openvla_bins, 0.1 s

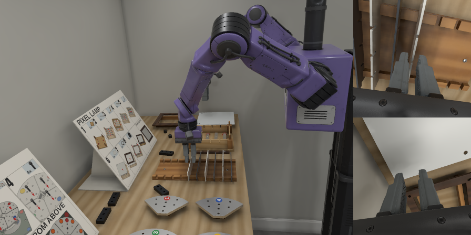R 161 -108 1489, 8 94 33, -33 34 -88, 23. L 52 154 1002, 8 94 33, -98 2 19, 15. Base. Camera 531, -8 -94 -33

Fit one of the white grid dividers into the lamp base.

128 128 128 128 128 128 63 128 128 128 128 128 128 42 128 128 128
